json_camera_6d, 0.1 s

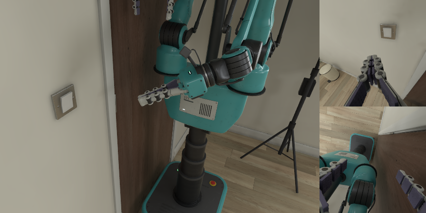R -27 -328 872, -5 84 53, -90 -27 34, 116. L -39 -20 645, -93 35 12, -11 -56 82, 0. Camera 1583, 5 -85 -53
{"right": {"position": [-0.027, -0.328, 0.872], "rotation": [-0.429, 0.463, -0.775, -0.902, -0.269, 0.338], "gripper": 0.116}, "left": {"position": [-0.039, -0.020, 0.645], "rotation": [-0.354, -0.752, -0.556, -0.107, -0.558, 0.823], "gripper": 0.000}}

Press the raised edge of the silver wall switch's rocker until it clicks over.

{"right": {"position": [-0.027, -0.328, 0.872], "rotation": [-0.429, 0.463, -0.775, -0.902, -0.268, 0.339], "gripper": 0.116}, "left": {"position": [-0.101, -0.012, 0.660], "rotation": [-0.452, -0.732, -0.510, -0.023, -0.562, 0.827], "gripper": 0.000}}
